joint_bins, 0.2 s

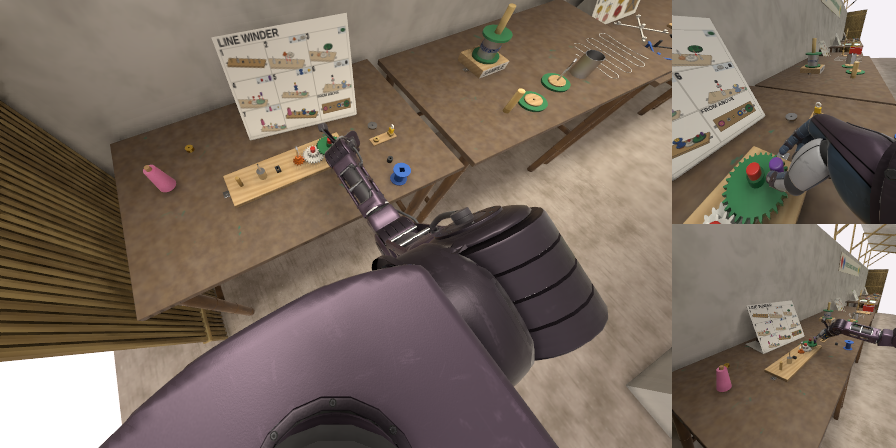R joints 16 13 -2 80 -25 -56 109, 583 -321 77, 68 9 -72, 11 -99 -2, 15, tips 13 20 104, 13 59 106, 6 36 62, -8 34 55, -18 33 50. Torso joints 792. Base. Head -30 66. Camera 102 -32 670, 35 -20 -91, -50 -87 0

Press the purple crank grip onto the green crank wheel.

131 132 130 123 133 132 125 46 128 128 128 128 128 128 128 128 128 128 128 128 128 128 128 128 128 128 128 128 128
